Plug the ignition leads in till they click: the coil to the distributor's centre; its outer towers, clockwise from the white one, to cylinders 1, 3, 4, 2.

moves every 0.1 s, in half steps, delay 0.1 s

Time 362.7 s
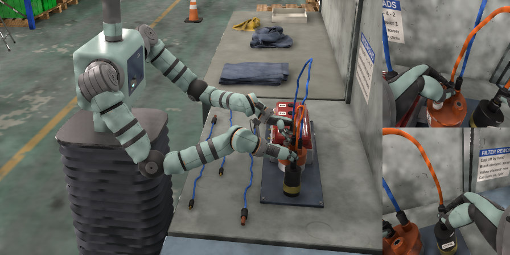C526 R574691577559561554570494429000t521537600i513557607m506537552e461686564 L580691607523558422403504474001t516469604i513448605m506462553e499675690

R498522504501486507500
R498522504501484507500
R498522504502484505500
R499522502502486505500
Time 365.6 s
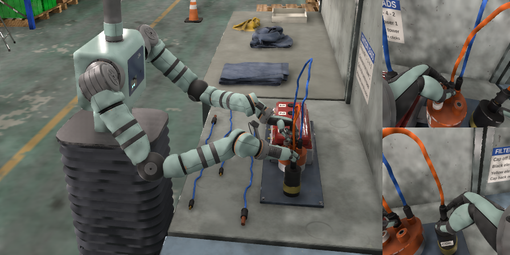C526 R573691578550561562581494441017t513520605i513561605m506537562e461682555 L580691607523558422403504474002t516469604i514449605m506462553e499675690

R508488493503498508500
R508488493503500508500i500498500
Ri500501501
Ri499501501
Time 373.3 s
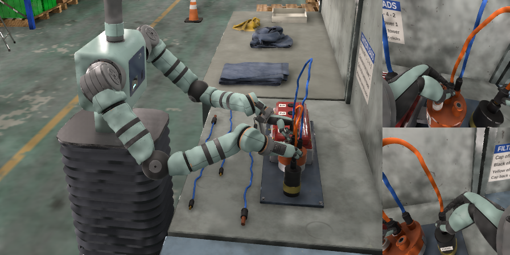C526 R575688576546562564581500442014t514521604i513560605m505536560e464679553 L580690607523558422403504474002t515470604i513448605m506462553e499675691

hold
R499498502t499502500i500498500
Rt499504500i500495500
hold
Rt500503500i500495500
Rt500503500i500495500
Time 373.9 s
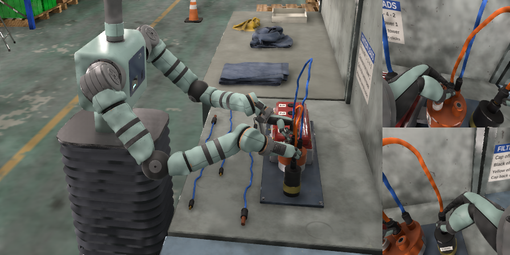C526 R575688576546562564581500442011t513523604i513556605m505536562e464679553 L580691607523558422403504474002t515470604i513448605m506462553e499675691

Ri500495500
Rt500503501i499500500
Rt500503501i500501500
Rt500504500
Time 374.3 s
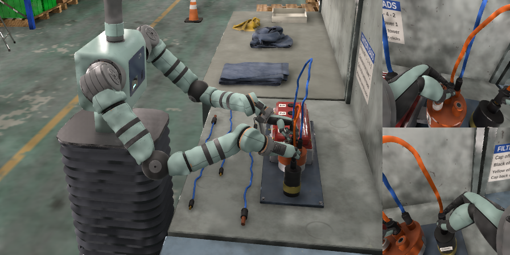C526 R575688576546562564581500442006t513526605i513553606m505536562e464679553 L580691607523558422403504474002t515470604i513448605m506462553e499675691

Rt500506500
Rt500502499i500497499
Rt501516494i502482494m500500499
Rt503530485i506469485m500500497
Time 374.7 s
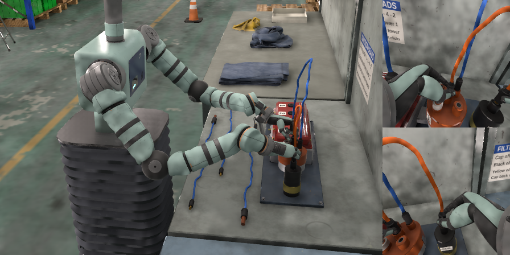C526 R575688576546562564581500442004t513529605i513554606m505536562e464679553 L580691607523558422403504474002t515469604i513448605m506462553e499675691

Rt505538476i508462476
Rm500500497
R495496506499500502500m500500497
R490496511496500503500
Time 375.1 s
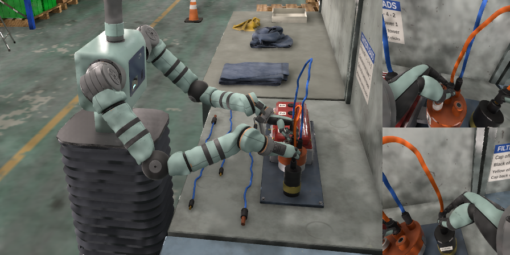C526 R575688576546562564581500442001t513531604i513552605m505536560e464679553 L580691607523558422403504474002t515470604i513448605m506462553e499675691

R487496512494500504500i508463476m500500497
R487498512
R490498511498500504500t508534479m500500497
hold
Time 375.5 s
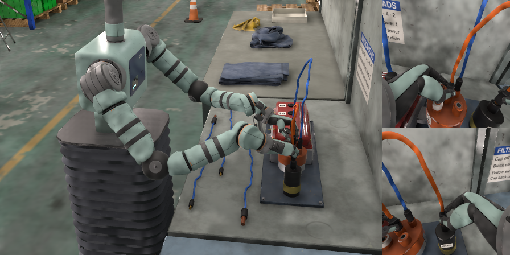C526 R574688578545564562581499442000t511534603i514555606m505536556e463680554 L581691607523558422403504474002t515470604i513449605m506462553e498675691

Rt508531481m500500498
R491500504500498500500
hold
Ri508459475m500501499
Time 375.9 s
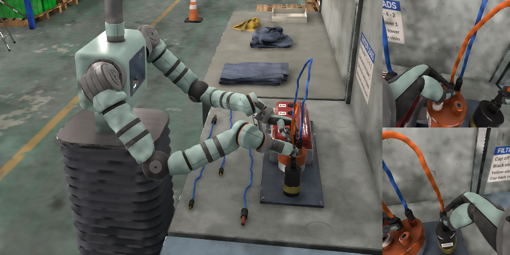C526 R573688578545565562581500442000t511535602i513556606m505536554e463680554 L581691607523558422403504474002t515470604i513449605m506462553e498675691

R494500504
R497502501
R502504501
R502506501
R501510503t508531480i508459473
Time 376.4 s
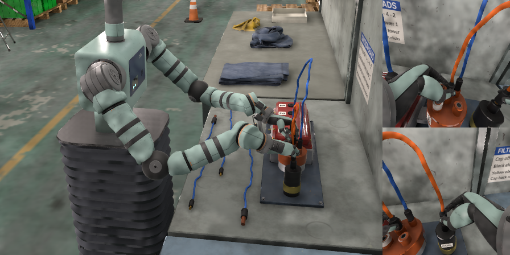C526 R574688578545565562581499442000t511534603i514555606m505537553e464680554 L580691607523558422403504474002t515470604i513448605m506462553e498675691

R500514504
R497516505i508460475
R497520505
R496522507
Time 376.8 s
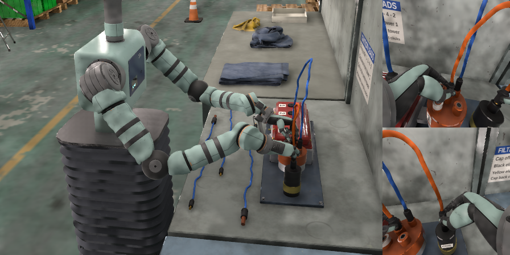C526 R574688578545564562581499442000t513533603i514554605m505537553e464680554 L580691607523558422404504474002t515470604i513448605m506462553e499675691

R496522507t505534478i507461476 Lt504468483i506530484
R496524507
hold
hold
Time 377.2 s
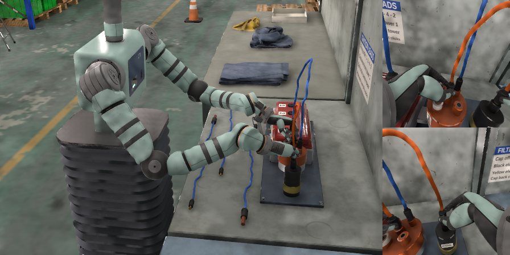C526 R574689578546564562581498442000t514534603i514555605m505537553e463680554 L580691607524558422404504474002t515469604i513448605m506462553e499675690

hold
R497524505
R500524504
R501524503
R501524503
R501524503
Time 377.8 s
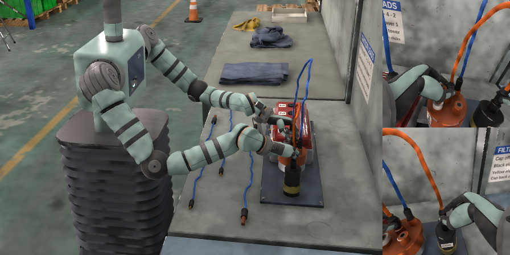C526 R574689578546564562581498442000t515534603i514555605m505537553e464680554 L580691607524558422404504474002t515469604i513448605m506462553e499675690

R503522504
R501518503
hold
R503518504
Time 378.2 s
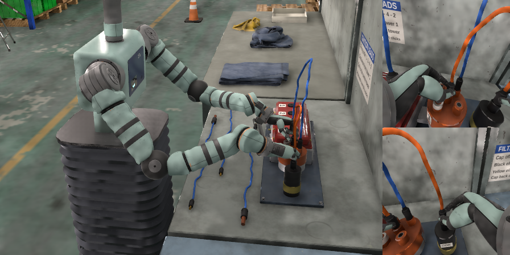C526 R574690577545564562581499442000t515534603i514555605m505537553e464680554 L580691607524558422404504474002t515469604i513448605m506462553e499675690

R504520502
hold
hold
R501512503 L500498500
R501504503499500502500 L500496500
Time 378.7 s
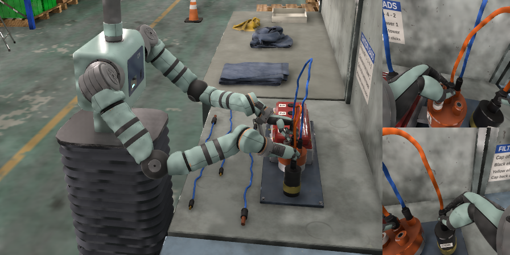C526 R574690577545564562582499442000t515534603i514555605m505537553e464680554 L580691607524558422404504474001t515469604i513448605m506462553e499675690

R501498503 L499494502500500500500
R499494502500500500500
R499494502 L497494501t505469482
hold
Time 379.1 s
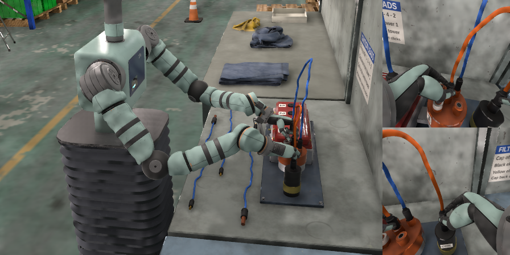C526 R574689577545564562582499442000t513534603i513555605m505537553e464680554 L580690607524558422404504474002t515469604i513448605m506462553e499675691

R497496501
hold
Rt505527485i506468485 Lt504475488i504524489
Rt501510496i501488497 Lt501491497i501509497
Rt500499500i500501500 Lt500501500i500499500
Rt500499500 Lt500501500i500499500
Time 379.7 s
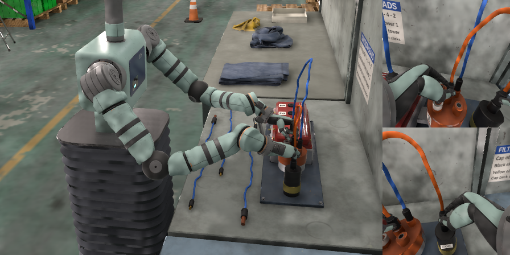C526 R574689577545564562582499442001t512533603i512555606m505537553e464680554 L580690607524558422404504474003t515470604i513447606m506462553e498675691

Rt500499500i500502500 Lt500502500i500499500
Rt500499500i500502500 Lt501502500i500499500
Rt500494500i500504500m500500502 Lt500507500i500495500m500500501
Rt500490500m500499505 Lt499507500i500494499m500501504
Rt500491501i500502500m500499506 Li500497500m500502506
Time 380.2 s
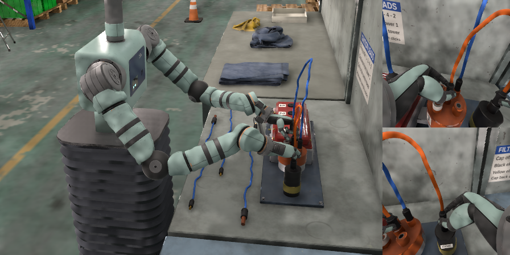C526 R574689577545564562582499442007t512528604i513559606m505537554e464680554 L580690607524558422404504474010t515475604i513443606m506462553e498675691

Rt500495501i500499500m500499506 Li500501500m500501506
R496496500i500497500m500500505 L498496504t499501500m500500505
R489486490m500501503 L494486517m500500504e503498517
R480476481m500500502 L486476533t499500500m500500502e500504536
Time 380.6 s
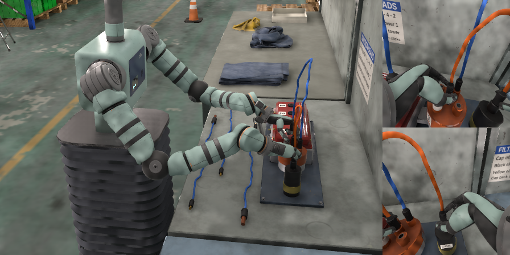C526 R574689577545564562582499442014t512521604i513560606m505536560e464680554 L580690607524558422404504474014t514479604i513442606m506464560e498675691

R467468477497498501500m500500501 L476470553m500500502e490512551
R453468477491498504500 L466472568503500499500e485516562
R447474485483496507500 L454476573513502500500e486508569
R447484494477494511500t501498500i500502500 L448484577526504502500t500502500i500498500
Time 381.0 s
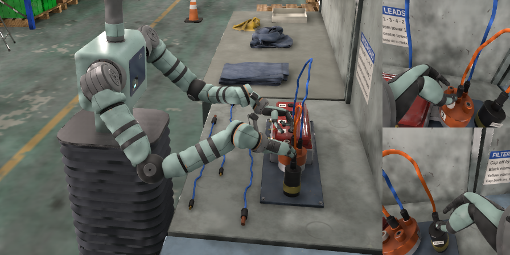C526 R566683572543568559582498443013t512521605i513558606m505536562e458680547 L574684620524560423404505474013t513479604i513442606m506464562e495678706

R452490498473492513500t501495500i500504500 L448490572534506504500
R454494502471492513500 L452496565537508503500
R458496504471492513500 L454498560537508503500
R460496504473492513500 L457496555537508503500
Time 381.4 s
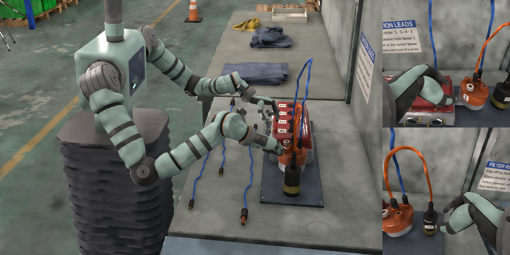C526 R557682571535581548585494447018t513518605i513561606m505536562e456679543 L565683633520575437403509479016t513481604i513441606m506464563e494678715

R461496507473492513500t500499500 L460496554537508503500e504482536
R462498505471492513500 L462498553537508503500e505480534
R462500504471492513500 L467500553537506503500e504482529
R464500504473492513500 L474504552536506504500
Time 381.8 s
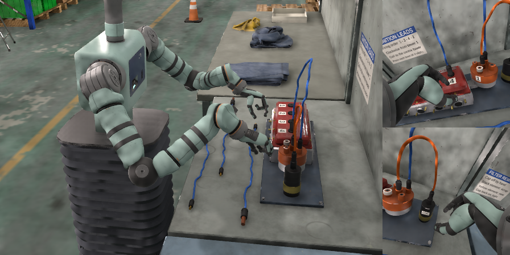C526 R548683571525592531588492454020t513516605i513562606m505536562e455678541 L556684646516589458401512488016t513481604i513441606m506464563e493675723

R465502503474492512500 L480506553536508504500
R467506499474492512500 L487508554537508503500
R469510496473494513500 L495512555537506503500
R470512494471494513500 L500516554537506503500
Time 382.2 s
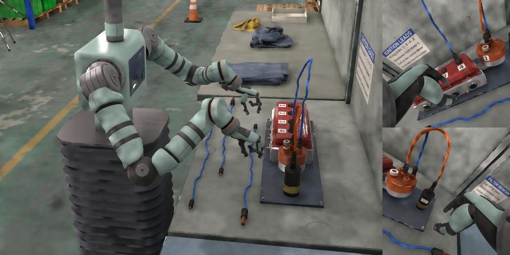C526 R540684571515598512592491461020t513516605i513562606m505536562e455677539 L551686658512598483401512496016t513481604i513441606m506464563e493671729

R474516489471492513500 L505518552535506502500
R479520485473492513500e501492489 L509518554535506502500
R484524483473494513500e503490490 L512518553535508502500
R489526481473494513500 L513520554537508503500
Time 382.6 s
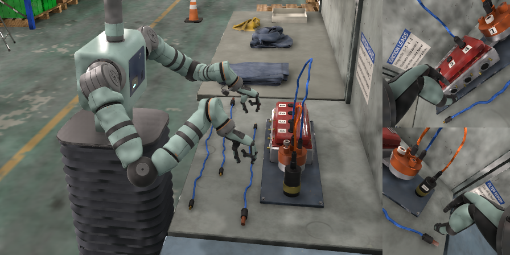C526 R534689567504599489595492469020t513516605i513562606m505536562e455676537 L553691672511599512401510505016t513481604i513441606m506464563e494667735

R496528478474492512500 L513522558537506503500
R498530477472492511500 L513524558535506502500
R497532479471494513500 L513526563535506502500e501480521
R497534479473494513500 L514528565535506502500e500478522
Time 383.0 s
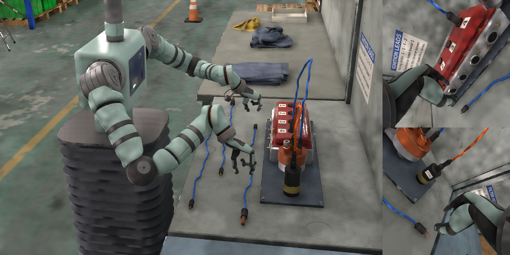C526 R533696561497595468597495475020t513516605i513562606m505536562e455674536 L556696686510592538401506513016t513481604i513441606m506464563e494663739

R498538481474492512500 L516536566533506501500
R497542483476494508500 L515546564529506501500
R497546487483496507500 L510550547517504502500
R499544493491496504500 L504550529506502501500
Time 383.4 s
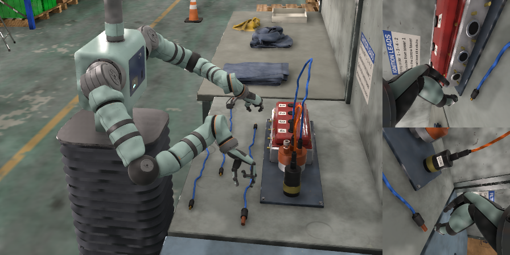C526 R533704557491587452598498480020t513516605i513562606m505536562e456674536 L560704700511582556402501517016t513481604i513441606m506464563e493660742

R499536497495498502500 L500542513
R496526498 L498530504
L498516499
R498500499
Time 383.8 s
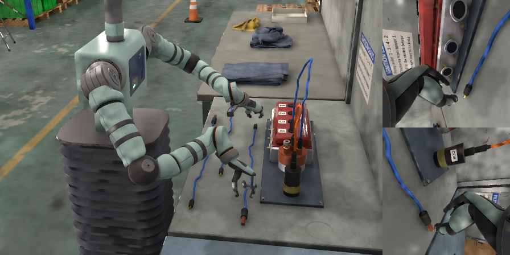C526 R533713556490584447598500481020t513516605i513562606m505536562e456675537 L560714704511580559402500518016t513481604i513441606m506464563e491662743

hold
hold
R497512501 L498510499
R498530499e503498499 L498528499
